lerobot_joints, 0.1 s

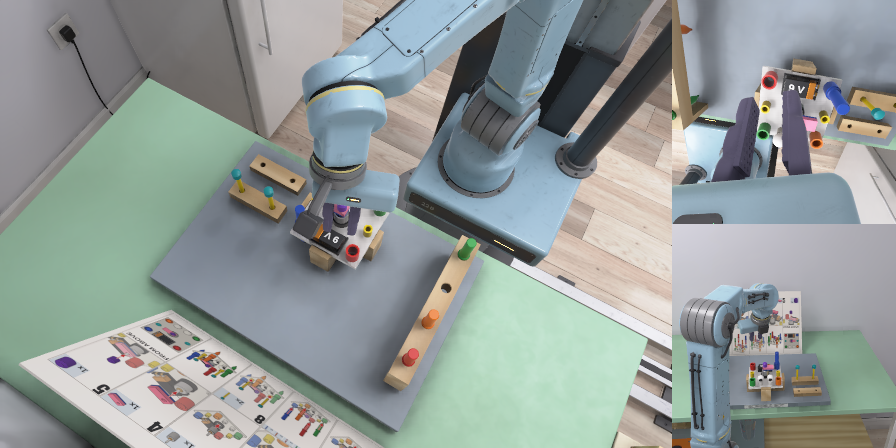R joints 13 3 -9 105 -3 69 111, 470 -121 223, 31 11 -94, 36 -93 1, 21. Torso joints 352. Camera 713 26 852, -35 -20 -91, -51 86 1
{"j1.pos": 13.3, "j2.pos": 2.7, "j3.pos": -9.2, "j4.pos": 105.2, "j5.pos": -3.5, "j6.pos": 68.7, "j7.pos": 110.8, "grip.pos": 30, "t1.pos": 352.0}

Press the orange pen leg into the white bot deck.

{"j1.pos": 8.4, "j2.pos": 1.7, "j3.pos": -5.6, "j4.pos": 107.5, "j5.pos": -4.2, "j6.pos": 64.5, "j7.pos": 121.4, "grip.pos": 30, "t1.pos": 352.0}
